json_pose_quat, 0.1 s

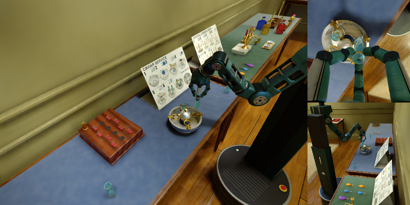R 381 -329 204, 0 0 -100, -20 98 0, 22, tips 0 -19 152, 17 10 152, -16 9 153. Base. Camera 943 159 788, -38 -65 -66, -84 54 -4
{"arm": {"position": [0.381, -0.329, 0.204], "rotation": [0.002, 0.099, -0.995, 0.000], "gripper": 0.022, "thumb": [0.000, -0.019, 0.152], "index": [0.017, 0.010, 0.152], "middle": [-0.016, 0.009, 0.153]}, "base": [0.000, 0.000, 0.000]}

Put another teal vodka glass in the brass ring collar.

{"arm": {"position": [0.395, -0.318, 0.203], "rotation": [0.001, 0.110, -0.994, 0.001], "gripper": 0.007, "thumb": [0.000, -0.007, 0.147], "index": [0.002, 0.001, 0.144], "middle": [-0.001, 0.000, 0.144]}}
